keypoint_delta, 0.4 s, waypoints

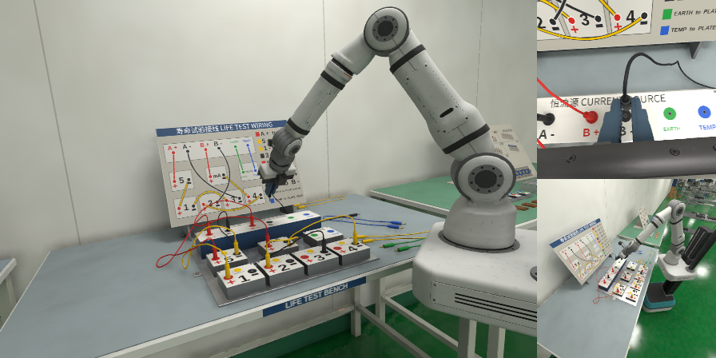R -10 240 1052, -27 77 58, 90 -1 43, 10. Base. Camera 421, -1 19 98, 100 7 0

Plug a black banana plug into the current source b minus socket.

R497561497506495508487496500 B500500500
